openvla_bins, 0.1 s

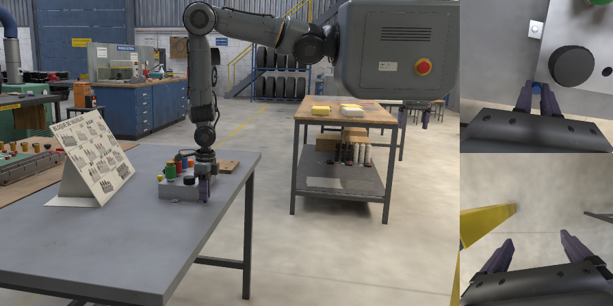R 795 -118 1770, -2 97 23, -100 -3 5, 94. L -85 144 1377, -2 97 23, 22 -22 95, 21. Base. Camera 485, 2 -97 -23

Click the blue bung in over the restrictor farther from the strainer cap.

128 128 128 128 128 128 255 128 123 127 128 128 128 28 128 128 128
